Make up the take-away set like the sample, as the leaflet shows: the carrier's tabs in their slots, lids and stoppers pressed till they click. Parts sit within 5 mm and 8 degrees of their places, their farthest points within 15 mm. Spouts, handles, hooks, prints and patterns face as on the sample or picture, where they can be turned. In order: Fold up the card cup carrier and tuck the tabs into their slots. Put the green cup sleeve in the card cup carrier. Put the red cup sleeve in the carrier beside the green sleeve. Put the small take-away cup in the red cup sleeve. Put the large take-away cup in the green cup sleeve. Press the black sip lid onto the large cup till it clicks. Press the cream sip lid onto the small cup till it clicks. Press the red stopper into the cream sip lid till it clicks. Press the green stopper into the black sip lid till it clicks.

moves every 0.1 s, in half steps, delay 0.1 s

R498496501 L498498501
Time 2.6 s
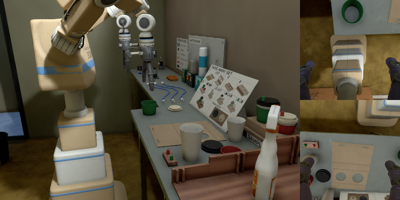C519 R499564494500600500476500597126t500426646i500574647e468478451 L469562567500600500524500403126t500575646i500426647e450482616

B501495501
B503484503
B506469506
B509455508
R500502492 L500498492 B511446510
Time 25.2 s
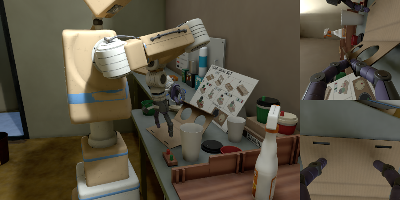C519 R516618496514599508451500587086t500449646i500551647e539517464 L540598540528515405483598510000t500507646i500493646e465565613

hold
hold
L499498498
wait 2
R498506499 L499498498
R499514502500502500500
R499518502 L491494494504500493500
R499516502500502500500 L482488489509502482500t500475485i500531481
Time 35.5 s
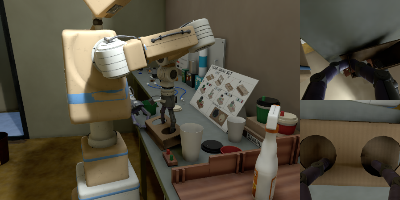C519 R520609498500600500464500593072t500456646i500544647e541510456 L495621516551552432585459532000t500506645i500492646e438574616

R499400498e486430474
R499408498t500497500e484438475
R499420498
R499444498
R499462498
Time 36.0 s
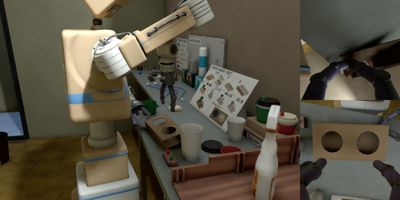C519 R520588498500600500465500594086t500449646i500551646e538497451 L495621517551552432585459532000t500506645i500492646e438574616

R499482498
hold
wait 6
Rt500499501i500501501
Rt500493502i500507502
Rt500487502i500515501
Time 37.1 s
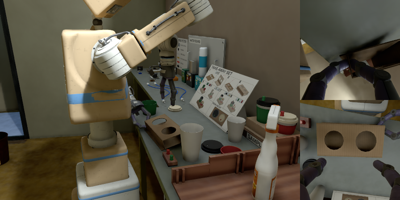C519 R520583498500600500465500594088t500448646i500552647e537495450 L495621517551552432585459532000t500506645i500492646e438574616

Rt500483501i500519500
Rt500485499i500516499
hold
Rt500495498i500504499
hold
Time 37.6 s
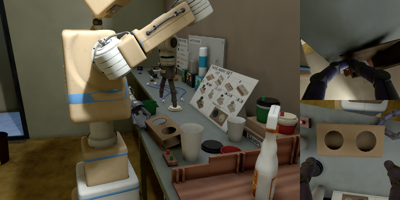C519 R520583498500600500465500594126t500427647i500573647e537495450 L495621517551552432585459532000t500506645i500492646e438574616

hold
R509502490500496500500t500512500i500488500 L499502498500500500500t500488494i500517492
R520506479500492500500t500513500 L499504498t500501500i500501500
R537512462500488500500t500512500i500489500 L498504499t500502500i500498500
R553518448502482501500t500507499i500490499 L496502501t500503500i500496500
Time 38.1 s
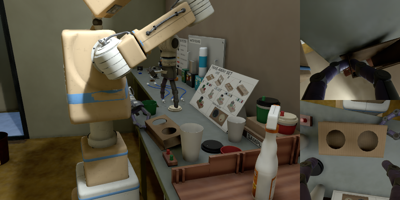C519 R522584496500600499462500593113t500435646i500565647e538495448 L495621517551552432585459533000t500507646i500492646e437574616

R567524437500478500500t500505500i500490500 L490498506t500510499i500489500
R573526430500474500500t500505500i500496500 L486492513t500513499i500486500
R577526428501472498500t500506500i500496500e517516428 L479488525i500490500
R576526427501474498500t500502501i500490500e510512432 L472486534t500504500i500496500
R577528428501474498500t500499500i500497500e509518436 L473488530
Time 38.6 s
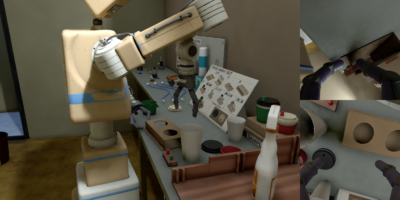C519 R541591479500600500442500582092t500446646i500554647e544500427 L492621521551552432585459532025t500521645i500479646e432569620

R572526432499474498500t500501500 L482492520
R547516455499484498500 L491494510e505482512
Le526482511
Le537482508
Le540482507
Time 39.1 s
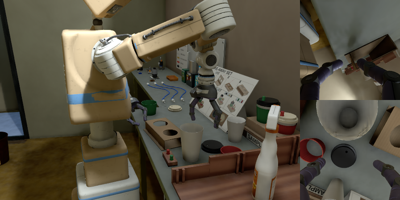C519 R553596468500600500432500573088t500447646i500551647e545503419 L489619525551552432585459532024t500521646i500479646e433564623

R498498499500500500500 Le542484505
Le543484503
R509502488500496500500 L499494498501500502500t500511500i500490500e539482502
R539512463500486500500 L499484498503502505500t500523500i500478500e526480505
R564522440500478500500 L500470500507506506500t500533500i500467500
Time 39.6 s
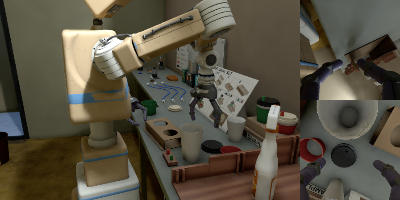C519 R554596467500600500431500572088t500447646i500551647e545503419 L489619525551553432585459532027t500522646i500478646e441561624

R573526430500474500500 L507456504514512510500t500527500i500471500
R567524435501476498500 L514452510517516513500e585402508
R555524449501480498500 L520460524519516513500e606366499
R541524461501482498500e506528487 L522470535521516514500e579372492
R531524469501484498500e506530491 L524474542521516514500e544394491
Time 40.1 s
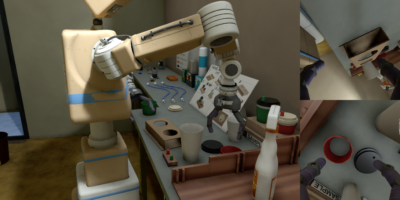C519 R572603451499600500417500556088t500447646i500551647e546510410 L492610529538565434592465518097t500557646i500444647e459536625

R518524478501488498500e507528498 L531474554525518515500e523412492
R507524489498492499500e508524502 L536476566529520516500e516420488
R501514498 L532476575531520517500e509436490
R498504499501498498500 L525476577531522517500e509446488
L516472581533522515500e510444484
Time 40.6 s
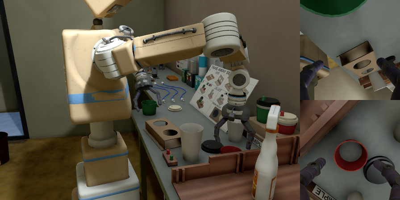C519 R575609448499600500413500549088t500447646i500551647e547514409 L499604545518583447597475495097t500557646i500443646e461518623

L506472576533522515500
R498496501500500500500 L495472579533522515500
L489476578533522515500
L486488567532522513500
R496498499 L486502552528520510500e528488481
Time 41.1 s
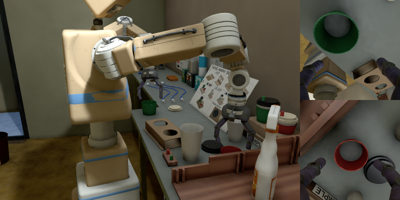C519 R575609448500600500413500549088t500447646i500551647e547514409 L499599565500596471596492473097t500557646i500443646e463506619

L491514527521514506500e531506486
L493518511514510504500e529508485
L496512499
hold
R498496499 L498498499
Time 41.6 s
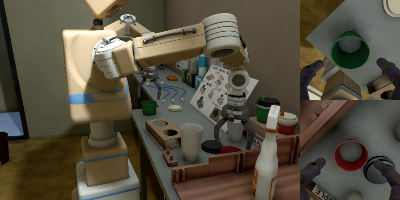C519 R575609448500600500413500549088t500447646i500551647e547514408 L498602571493598483593500463097t500557646i500443646e468507616

hold
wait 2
L498498501
R498496501
hold
hold
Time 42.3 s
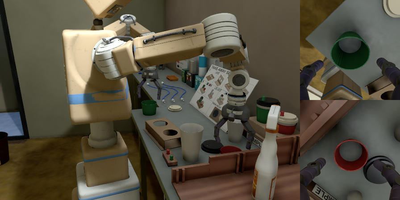C519 R575609448500600500413500549088t500447646i500551647e547514409 L498602571493598483593500463097t500557646i500443646e468507617

hold
L499508498
L499520496
L497534495
L497542497t500492500i500506500
L497538497t500487500i500512500
